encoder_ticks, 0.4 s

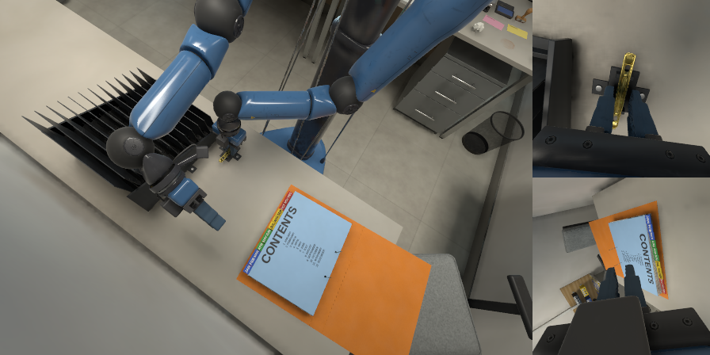R joints -18 51 35 53 -81 3, 641 147 226, -13 79 -60, 7 -60 -80, 13. L joints -38 13 80 0 -93 49, 424 -50 30, 0 0 -100, -19 98 0, 22. Torso joints 797. Base. Camera 681 260 760, -34 -19 -92, -69 71 11
1848,2626,2445,2654,1129,2085,13,1618,2190,2960,2046,995,2603,22,797,0,0,2048

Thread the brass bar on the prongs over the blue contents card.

1848,2626,2445,2654,1129,2085,13,1619,2191,2955,2046,998,2602,0,797,0,0,2048
